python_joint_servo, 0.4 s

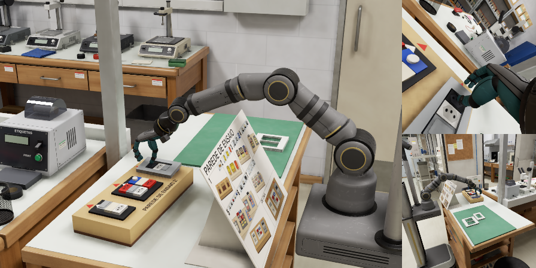R joints 1 45 1 70 -12 23 12, 687 -4 88, 9 -4 -100, 99 -7 9, 30, tips 13 17 104, 18 60 106, 4 60 105. Torso joints 585. Base. Camera 12 1375 793, 31 -87 -38, -94 -33 0
arm.servo_j([0.014, 0.785, 0.016, 1.223, -0.204, 0.406, 0.205])
arm.gripper.move(0.030)
arm.move_thumb(0.013, 0.017, 0.104)
arm.move_index(0.018, 0.060, 0.106)
arm.move_middle(0.004, 0.060, 0.105)
torso.move(0.585)
base.move(0.000, 0.000, 0.000)

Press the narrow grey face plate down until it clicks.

arm.servo_j([0.019, 0.756, 0.022, 1.252, -0.200, 0.414, 0.201])
arm.gripper.move(0.061)
arm.move_thumb(0.013, 0.001, 0.104)
arm.move_index(0.018, 0.078, 0.105)
arm.move_middle(0.003, 0.078, 0.105)
